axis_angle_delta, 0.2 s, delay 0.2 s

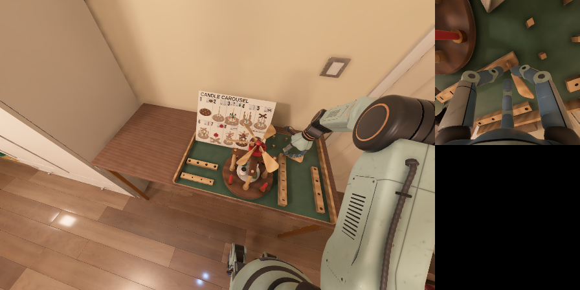R 554 -35 92, 1 18 -98, 50 -85 -15, 18, tips 0 -17 146, 15 8 147, -15 9 147. Base. Camera 43 228 744, 57 15 -81, 25 -97 0

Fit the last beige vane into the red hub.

position: 0.1 0.1 -2.0; rotation: 0.97 0.22 0.02 0.5; gripper: 1.8; index: 0.0 0.0 0.0; middle: 0.0 -0.1 0.0
base: 0.0 0.0 0.0
